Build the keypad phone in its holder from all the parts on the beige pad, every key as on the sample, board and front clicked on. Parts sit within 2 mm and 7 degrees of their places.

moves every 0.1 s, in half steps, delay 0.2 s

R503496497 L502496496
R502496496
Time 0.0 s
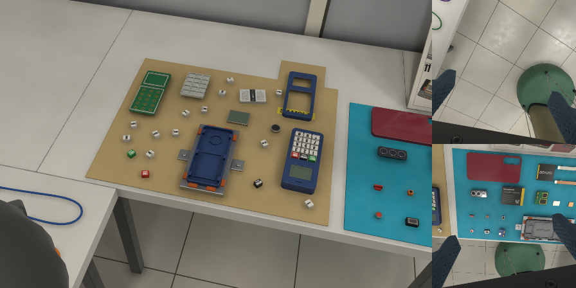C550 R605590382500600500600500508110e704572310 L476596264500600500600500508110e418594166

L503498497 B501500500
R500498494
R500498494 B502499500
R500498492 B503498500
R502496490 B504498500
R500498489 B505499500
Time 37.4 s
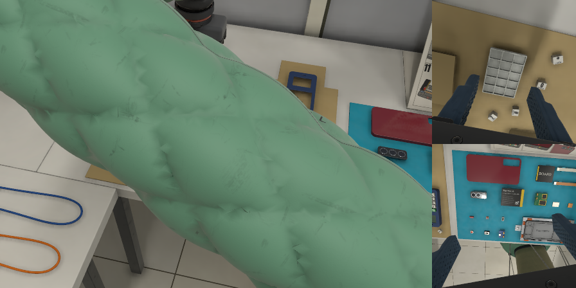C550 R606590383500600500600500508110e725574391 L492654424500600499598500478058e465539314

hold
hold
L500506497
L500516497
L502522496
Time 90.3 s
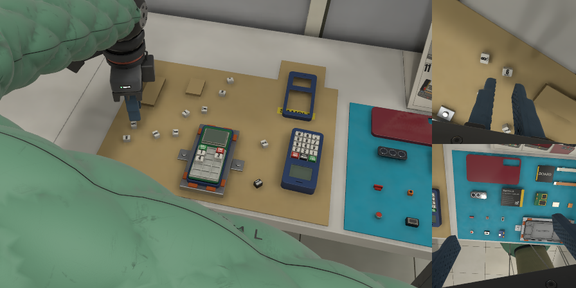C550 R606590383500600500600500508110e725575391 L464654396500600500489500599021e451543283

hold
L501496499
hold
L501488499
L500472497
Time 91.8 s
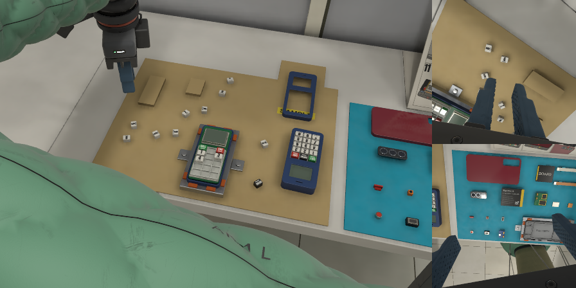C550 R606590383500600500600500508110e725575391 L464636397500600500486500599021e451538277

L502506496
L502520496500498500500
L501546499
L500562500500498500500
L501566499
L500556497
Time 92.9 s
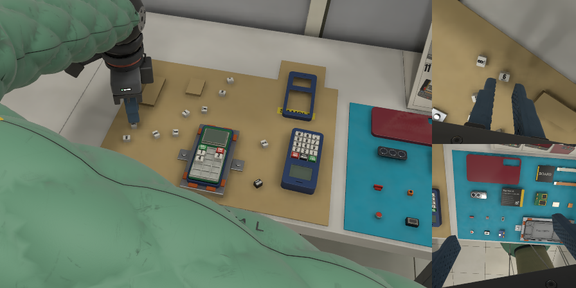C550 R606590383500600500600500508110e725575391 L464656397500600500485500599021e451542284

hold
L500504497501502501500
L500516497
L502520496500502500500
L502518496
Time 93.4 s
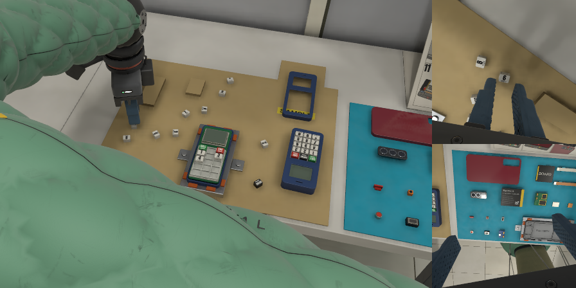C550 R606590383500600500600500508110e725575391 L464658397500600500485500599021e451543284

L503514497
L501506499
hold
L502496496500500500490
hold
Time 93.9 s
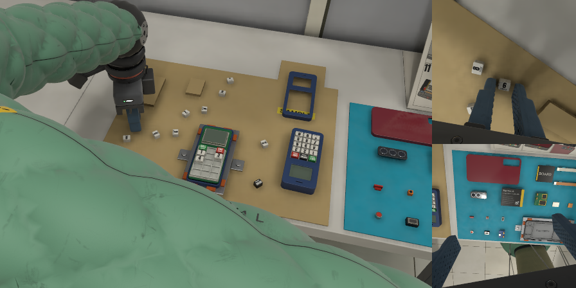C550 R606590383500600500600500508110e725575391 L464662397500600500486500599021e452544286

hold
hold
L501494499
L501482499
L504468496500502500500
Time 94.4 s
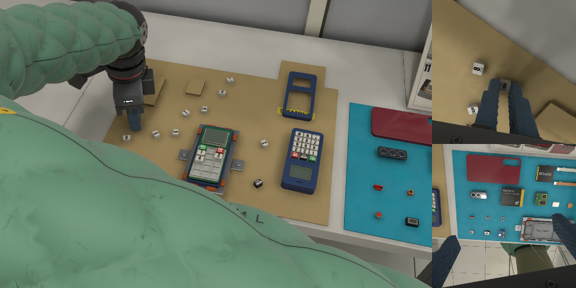C550 R606590383500600500600500508110e725575391 L464662397500600500486500599013e452544286

L513450488500516500500
L525440480500532500500
L539448469501554501500
L550466462500570500500
L554484458500576500500
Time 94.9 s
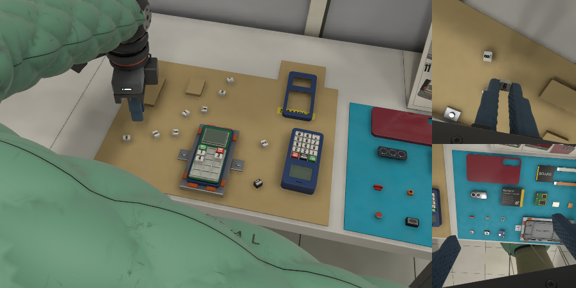C550 R606590383500600500600500508110e725575391 L467652394500600500502500600013e451543281

L557492458500580500500
L557496456500580500500
L557496456500578500500
L557496456499578501500
L557496456499580501500e496514496
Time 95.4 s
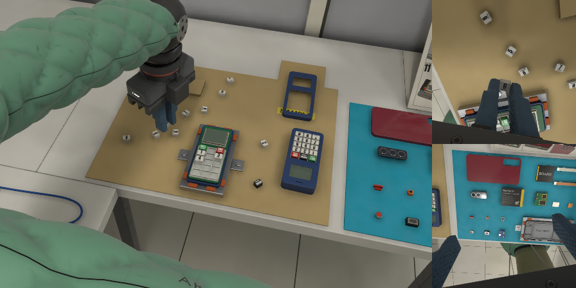C550 R606590383500600500600500508110e725575391 L482650384500600501568499574013e447547271

L556496457499578499500
L554498458499576499500
L550496462500568500500
L545498466500560500500
L535504473500546500500
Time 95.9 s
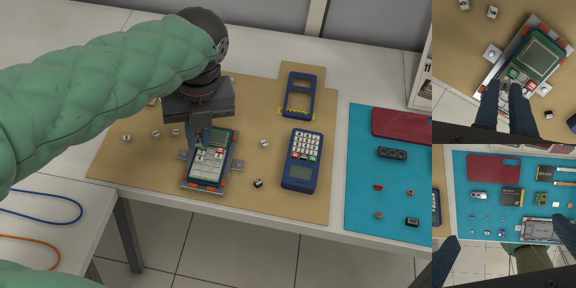C550 R606590383500600500600500508110e725575391 L496650373500600500599500511013e445552265

L525512480500534500500
L513516488500518500500
L505514493
L502506496
L500500497500500500500
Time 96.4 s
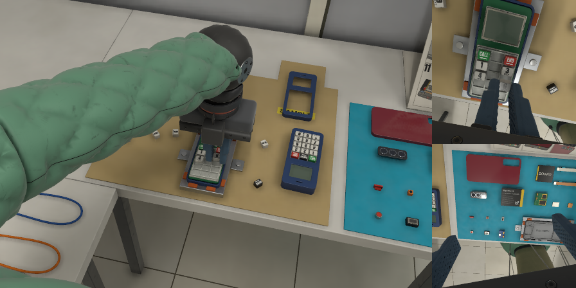C550 R606590383500600500600500508110e725575391 L503653368500600501598500479013e445554264

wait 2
L503496497
L503498497
L501504499
L501508499
L501506499
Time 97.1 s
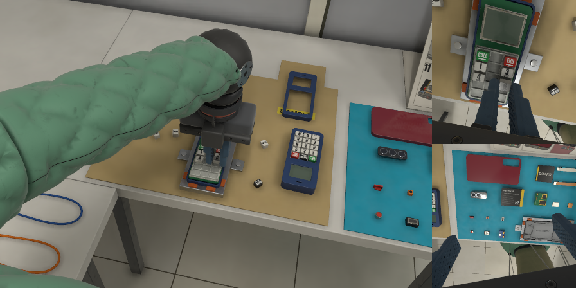C550 R606590383500600500600500508110e725575391 L503654368500600501598500479013e445554265

L500504497
hold
L502500496
hold
hold
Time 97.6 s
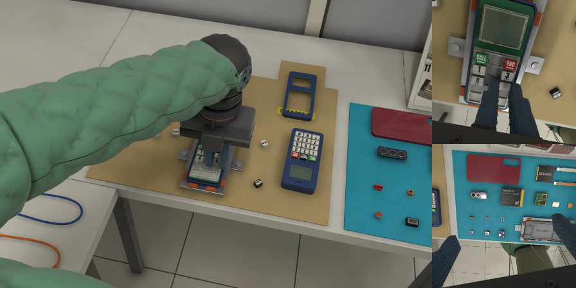C550 R606590383500600500600500508110e725575391 L503656368500600501598500479013e445553266

L500496497499500501504
hold
hold
hold
L501490499
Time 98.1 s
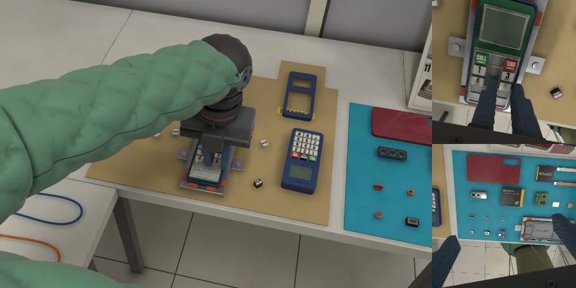C550 R606590383500600500600500508110e725575391 L503656368500600500598500479017e445553267

L501476499
L497468511500488500500
L487472533500468500500
L478482556500450500504
L473492571500438500500e524460573
L470496577500432500500
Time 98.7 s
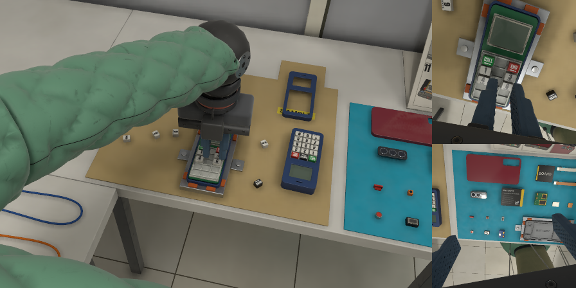C550 R606590382500600500600500508110e725575391 L501652372500600500599500489017e446550268

L469496578501430499500
L470494574503434500500
L472496572501434501500
L476502563501444501500
L480510552501454501500
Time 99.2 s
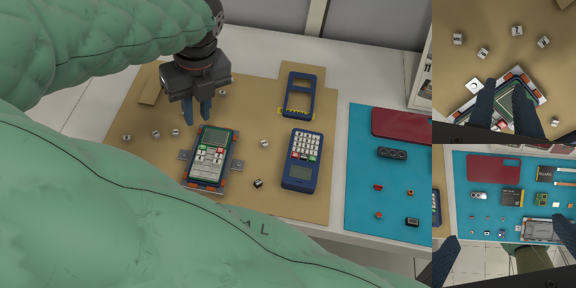C550 R606590383500600500600500508110e725575391 L493651392500600500588500548021e452540285

L486518532501470501500
L494518514500486500500
L499512501501494499500
hold
L503498497
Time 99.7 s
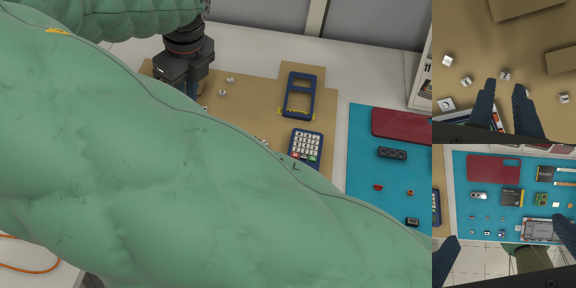C550 R606590383500600500600500508110e725575391 L488655404500600499566501576021e458537297

L503496497
hold
L501488499
L501472499
L502452496
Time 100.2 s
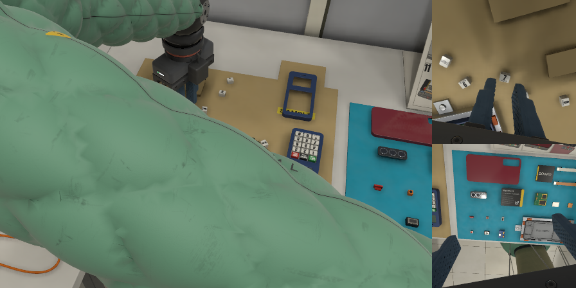C550 R606590383500600500600500508110e725575391 L488656404500600500565500576021e457538297

L502436496
L503428497
L501430499
L501448499
L501462499
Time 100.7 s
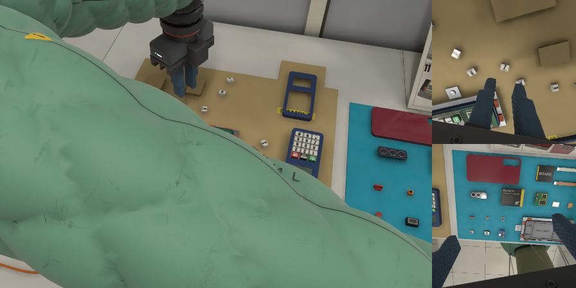C550 R606590383500600500600500508110e725575391 L488644404500600500565499576021e457534292

L501480499
L501488499
hold
hold
hold
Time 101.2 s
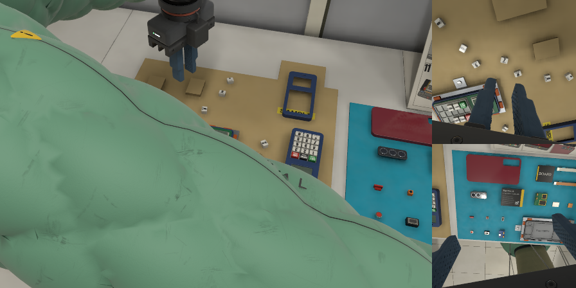C550 R606590383500600500600500508110e725575391 L488636404501600500565500576021e457532290

L503508497
L503522497
L503546497
L501564499
L502568496
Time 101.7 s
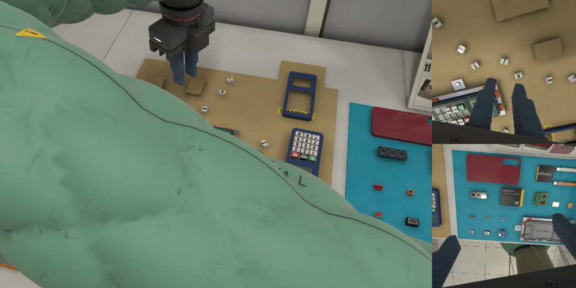C550 R606590383500600500600500508110e725575391 L488640404500600500565500576021e457533291

L503556497
L503540497501498501500
L502522496
L502508496
hold
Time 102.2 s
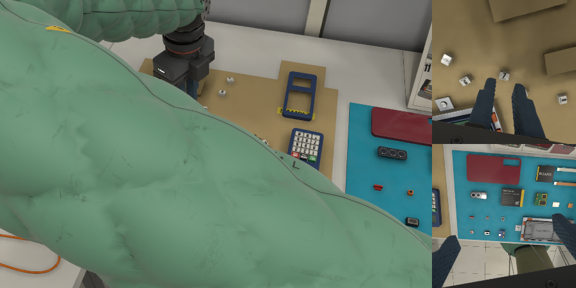C550 R606590383500600500600500508110e725575391 L488655404500600500564500577021e458537297

hold
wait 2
L503506497500502500500
L503516497499504501500
L500522497
L501520499500502500500
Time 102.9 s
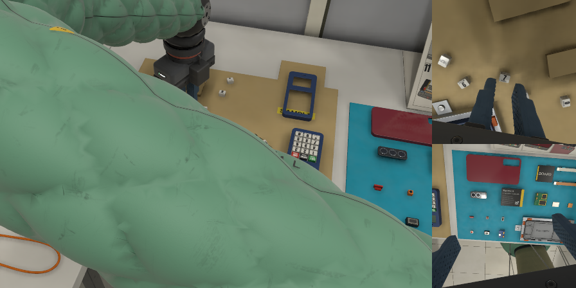C550 R606590383500600500600500508110e725575391 L489658404500600500565500576021e458537298

L501514499
L501506499
hold
L502496496500500500490
hold
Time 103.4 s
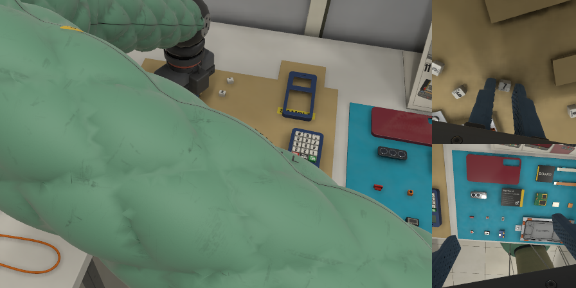C550 R606590383500600500600500508110e725575391 L488662404500600500566500575021e458539300

hold
hold
L501494499
L501484499
L503470494
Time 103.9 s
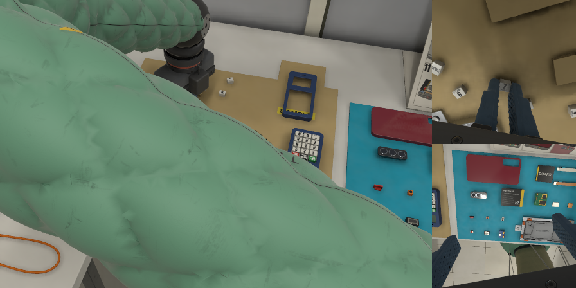C550 R606590383500600500600500508110e725575391 L488662404500600500566500575013e458539300

L505450485500510500500
L507438469500524500500
L509448448500542500500
L511466430500556500500
L513482420500564500500
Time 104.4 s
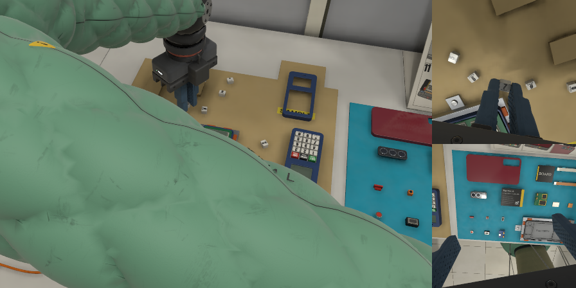C550 R606590383500600500600500508110e725575391 L489652400500600500574500567013e456537294

L513492417500566500500e469542434
L515496421499564501500e471548439
L513498423499562501500
L513498431499556501500
L511498438497548500500
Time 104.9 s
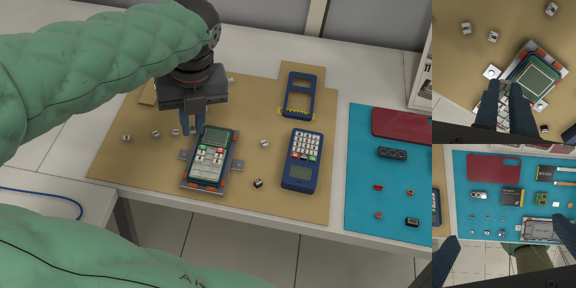C550 R606590383500600500600500508110e725575391 L493650380500600500599500514013e447547272

L509504454499536499500
L506512468500526500500
L504516480
L502514490499504501500
hold
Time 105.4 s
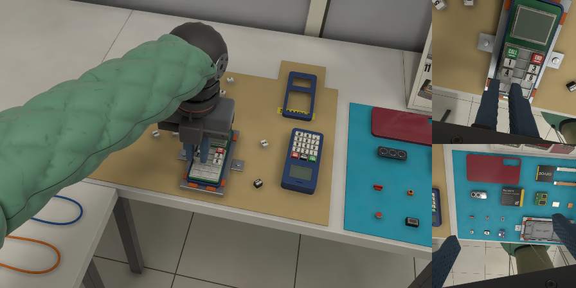C550 R606590383500600500600500508110e725575391 L495652367500600500598500479013e442562257

L500498497
hold
hold
hold
hold
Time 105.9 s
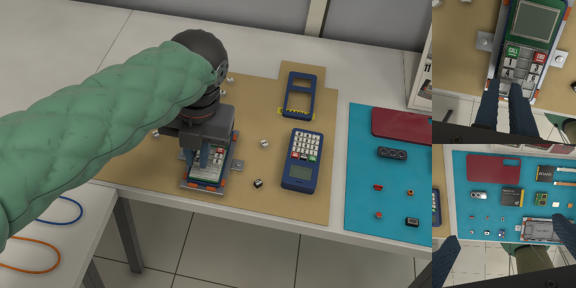C550 R606590383500600500600500508110e725575391 L495654367500600500598500478013e442562258

L503498497
L503500497499498499500
L502504496
L500508497
L500508497
L500506497
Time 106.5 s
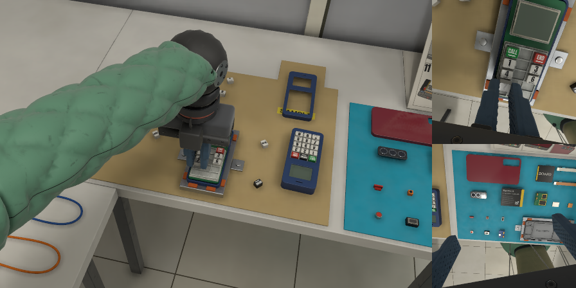C550 R606590383500600500600500508110e725575391 L495655367500600499598499479013e443561258

hold
hold
L500498497
L500494497
hold
L502494496
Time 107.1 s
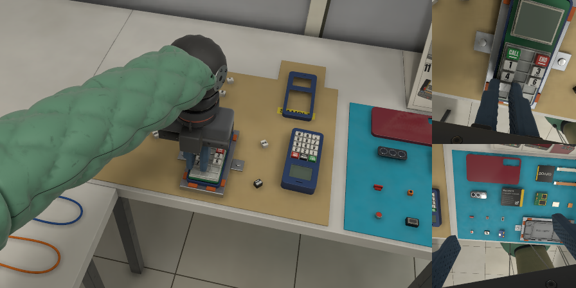C550 R606590383500600500600500508110e725575391 L495656367500600499598499479013e443561259

L502498496
L502502496
hold
hold
hold
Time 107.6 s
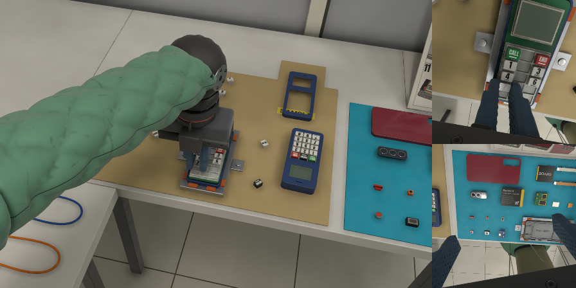C550 R606590383500600500600500508110e725575391 L495656367500600499598499479013e443561259

L500498497500500500504
hold
hold
hold
L502494496
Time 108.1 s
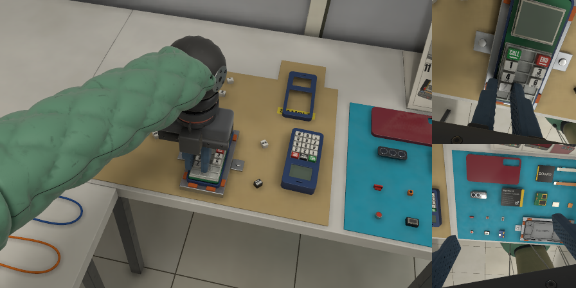C550 R606590383500600500600500508110e725575391 L495657367501600499598499479017e443561259

L503482497
L500470500500506500500
L492468515500526500500
L485474531501550501504
L480484543501570501500
L475492550500582500500e516456559
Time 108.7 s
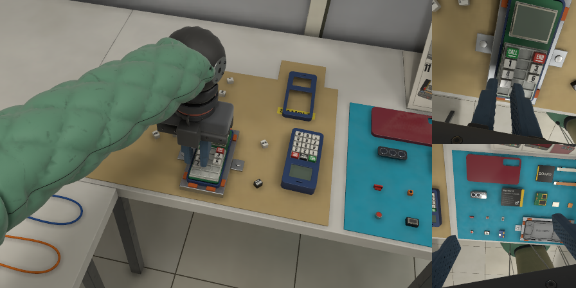C550 R606590383500600500600500508110e725575391 L494653369501600499596499471017e443560259

L475496553500584500500e517466563
L474496554501586499500
L477496551503582500500
L477500546503576500500
L481508539501564501500
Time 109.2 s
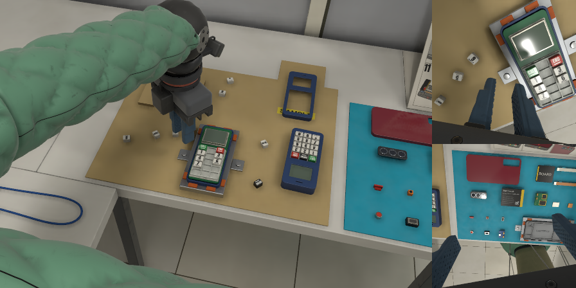C550 R606590383500600500600500508110e725575391 L487651382500600499554499416021e446551271

L488514528501548501500
L494516514501528501500
L498516504500512500500
hold
L500500497
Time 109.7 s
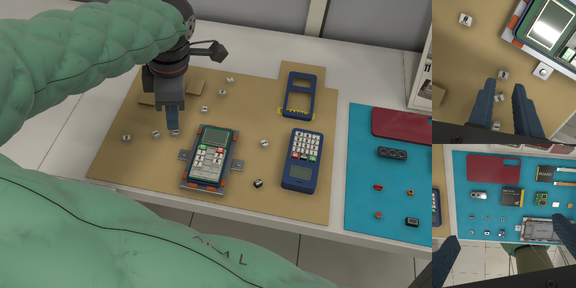C550 R606590383500600500600500508110e725575391 L483655392500600500505500400021e449548280

hold
hold
L503506497
L503516497
L501520499
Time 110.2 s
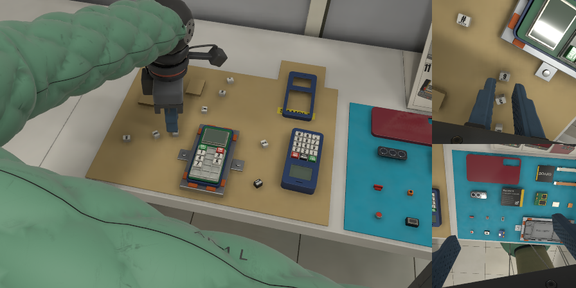C550 R606590383500600500600500508110e725575391 L482656392500600499504499400021e449548281

L501520499
L503514497
L503506497503500500500
hold
L502496496500500500490
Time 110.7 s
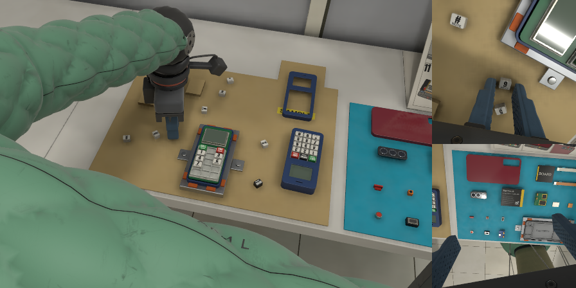C550 R606590383500600500600500508110e725575391 L482662392500600499504499400021e449549283

L500496497
hold
hold
hold
hold
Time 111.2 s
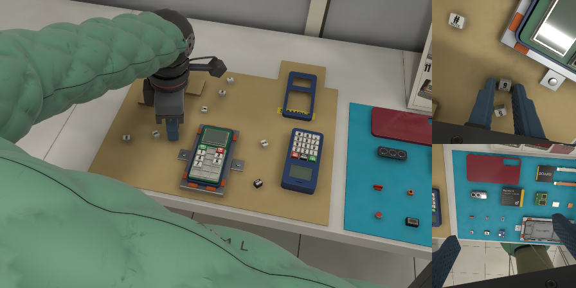C550 R606590383500600500600500508110e725575391 L482662392500600500504500400021e449549283

hold
hold
L503494497
L503482497
L502468496500496500500
L509450486500484500500
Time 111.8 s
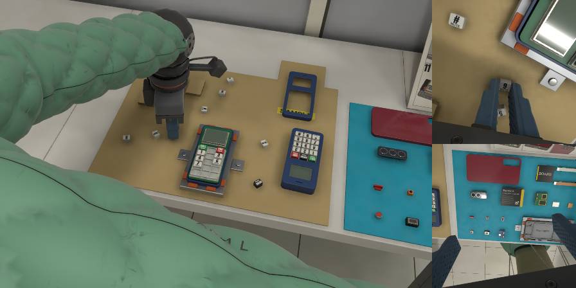C550 R606590383500600500600500508110e725575391 L483662392500600500504500400013e449549283

L518442475500470500500
L529450460500450500500
L537466449500432500500e493504471
L542482442500422500500e493510474
L541494441500420500500e494512479
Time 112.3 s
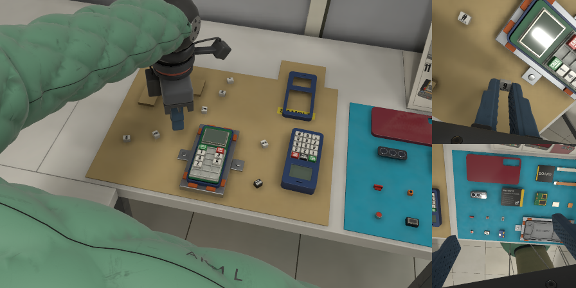C550 R606590383500600500600500508110e725575391 L486651387500600500526500403013e448548275

L539496445500424500500e495514483
L541496444499424499500
L537496449499430499500
L531498457500442500500
L524506464499454501500
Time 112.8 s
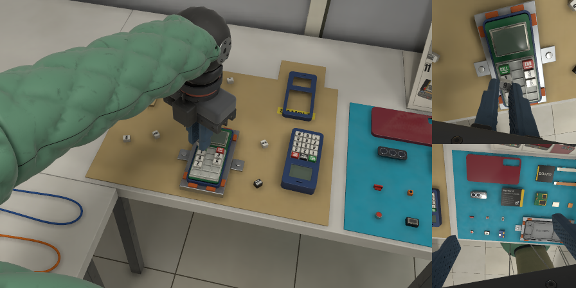C550 R606590383500600500600500508110e725575391 L497650373500600501583500444013e444554264

L518512472499466499500
L511514485499482499500
L505514493
hold
L500500497
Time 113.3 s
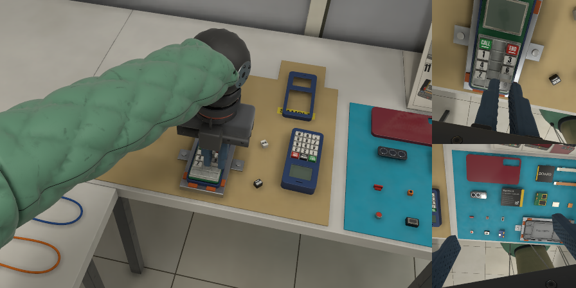C550 R606590383500600500600500508110e725575391 L502652365500600500598500478013e443558260

hold
hold
hold
L503500497
L503504497
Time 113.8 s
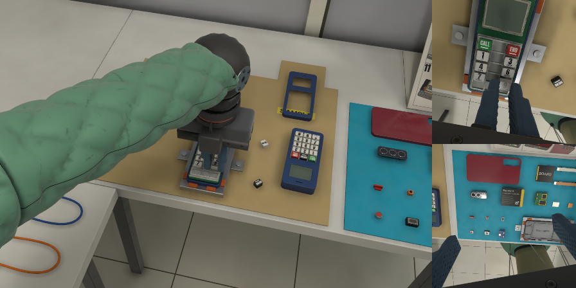C550 R606590383500600500600500508110e725575391 L502654365500600500598500478013e443558261

L500506497
L500506497
L500504497
L503500497501500501500
L503498497
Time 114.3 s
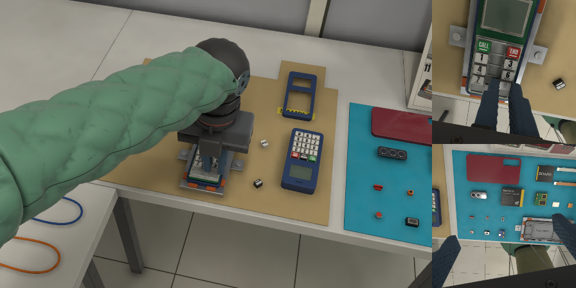C550 R606590383500600500600500508110e725575391 L502656365500600500598500478013e444557262

hold
L500498497
L500498497500500500504
hold
hold
hold
